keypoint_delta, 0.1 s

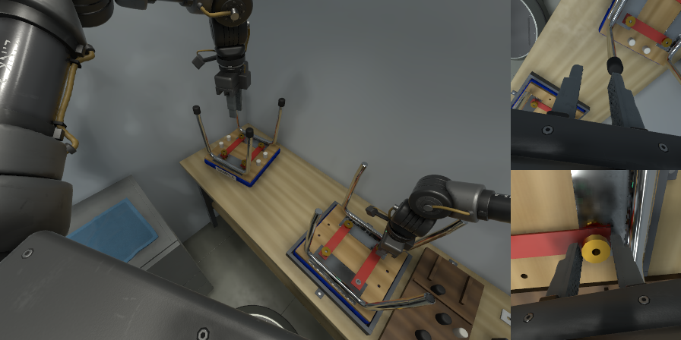R 416 674 238, 9 100 -1, 60 -5 80, 32. L -58 342 524, 1 100 0, 34 0 94, 29. Base. Camera 752, 0 76 65, 100 0 0

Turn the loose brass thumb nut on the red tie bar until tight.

R501500499507499505489501496 L500500500 B500500500
